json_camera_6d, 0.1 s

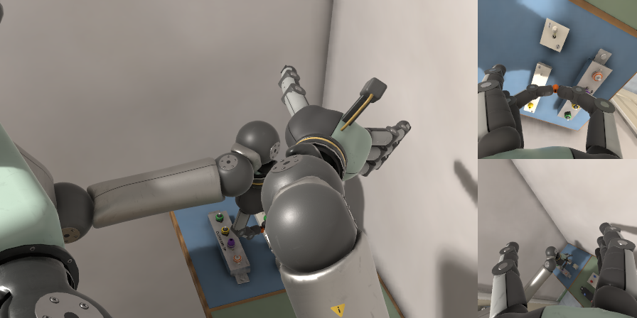R 122 -59 892, 27 -40 88, 83 55 0, 126, tips 0 -75 145, 23 74 147, 0 74 147, -23 74 147. L 41 140 1439, 3 72 69, -81 43 -41, 4, tips 0 9 128, 23 -85 142, 0 -13 130, -23 -88 140. Base. Camera 1902, 1 -74 -67
{"right": {"position": [0.122, -0.059, 0.892], "rotation": [0.482, -0.731, -0.483, 0.834, 0.552, -0.003], "gripper": 0.126, "thumb": [0.000, -0.075, 0.145], "index": [0.023, 0.074, 0.147], "middle": [0.000, 0.074, 0.147], "ring": [-0.023, 0.074, 0.147]}, "left": {"position": [0.041, 0.140, 1.439], "rotation": [0.591, 0.543, -0.596, -0.806, 0.430, -0.407], "gripper": 0.004, "thumb": [0.000, 0.009, 0.128], "index": [0.023, -0.085, 0.142], "middle": [0.000, -0.013, 0.130], "ring": [-0.023, -0.088, 0.140]}, "base": [0.000, 0.000, 0.000]}

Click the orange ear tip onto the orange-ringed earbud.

{"right": {"position": [0.121, -0.059, 0.891], "rotation": [0.481, -0.732, -0.482, 0.834, 0.552, -0.006], "gripper": 0.126, "thumb": [0.000, -0.075, 0.145], "index": [0.023, 0.074, 0.147], "middle": [0.000, 0.074, 0.147], "ring": [-0.023, 0.074, 0.147]}, "left": {"position": [0.014, 0.159, 1.418], "rotation": [0.605, 0.537, -0.588, -0.795, 0.448, -0.409], "gripper": 0.000, "thumb": [0.000, 0.004, 0.126], "index": [0.023, -0.078, 0.145], "middle": [0.000, -0.006, 0.126], "ring": [-0.023, -0.086, 0.141]}, "base": [0.000, 0.000, 0.000]}
